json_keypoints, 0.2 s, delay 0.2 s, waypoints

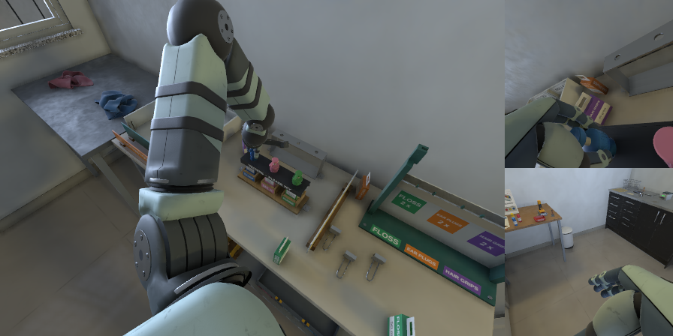R 468 -372 1324, 64 -26 -73, -57 -79 -21, 81, tips 13 -10 103, 18 89 104, 3 90 105, -11 90 102. L 388 519 957, 0 1 -100, -46 -89 0, 23, tips 13 -21 104, 18 -57 105, 4 -58 104, -10 -52 102. Base. Head 58 50. Camera 94 66 1516, 34 55 -77, 85 -53 0
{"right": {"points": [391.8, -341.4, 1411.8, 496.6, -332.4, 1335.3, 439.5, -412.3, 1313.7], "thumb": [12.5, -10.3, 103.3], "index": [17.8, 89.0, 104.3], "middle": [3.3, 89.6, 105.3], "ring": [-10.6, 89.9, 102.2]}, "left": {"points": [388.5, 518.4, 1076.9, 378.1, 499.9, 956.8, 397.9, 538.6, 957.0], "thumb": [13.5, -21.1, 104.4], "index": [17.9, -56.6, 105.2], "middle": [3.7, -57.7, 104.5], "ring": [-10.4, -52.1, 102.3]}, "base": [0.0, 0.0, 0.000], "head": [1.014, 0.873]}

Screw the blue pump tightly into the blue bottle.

{"right": {"points": [391.6, -340.8, 1412.1, 496.5, -331.7, 1335.6, 439.3, -411.6, 1313.9]}, "left": {"points": [388.0, 524.1, 1073.4, 380.3, 507.0, 954.0, 393.6, 533.0, 953.0], "thumb": [14.8, -40.4, 98.3], "index": [17.1, -45.4, 102.2], "middle": [4.1, -50.5, 102.3], "ring": [-10.5, -52.3, 102.3]}, "base": [0.0, -0.1, 0.000]}
